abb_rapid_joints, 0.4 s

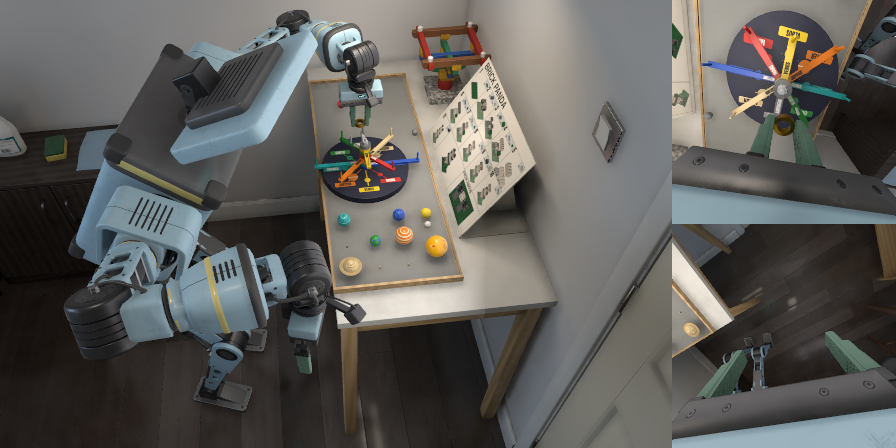R joints 12 124 32 102 123 -91 28, 445 -400 321, 0 0 -100, 0 -100 0, 110. L joints 102 73 -59 122 -87 104 -25, 414 359 170, -1 0 -100, -96 -28 1, 27. Torso joints 355. Base. Camera 606 -919 1299, -13 62 -77, 98 18 -3
T_ROB_R: MoveAbsJ [11.9,123.7,31.8,102.5,122.8,-91.4,27.7], vmax, fine, tool0;
T_ROB_R: g_MoveTo 110.0;
T_ROB_L: MoveAbsJ [102.3,72.7,-59.1,122.3,-87.1,104.4,-25.1], vmax, fine, tool0;
T_ROB_L: g_MoveTo 26.6;
Set_torso [355.2];
Set_base [0.0,0.0,0.0];

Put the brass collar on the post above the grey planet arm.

T_ROB_R: MoveAbsJ [12.1,123.7,31.9,102.3,122.9,-91.6,27.6], vmax, fine, tool0;
T_ROB_L: MoveAbsJ [104.5,66.7,-63.4,120.4,-89.6,102.8,-21.3], vmax, fine, tool0;
T_ROB_L: g_MoveTo 20.7;
Set_torso [353.6];
Set_base [0.0,0.2,0.0];
